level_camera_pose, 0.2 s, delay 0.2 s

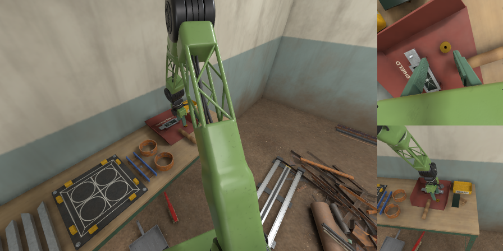R -46 661 836, 15 98 12, 56 1 -83, 58. Base. Camera 1523, 0 64 77, 100 0 0
R489665459515598512556501417058 B500500500

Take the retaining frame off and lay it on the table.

R480663460535589529561502421058
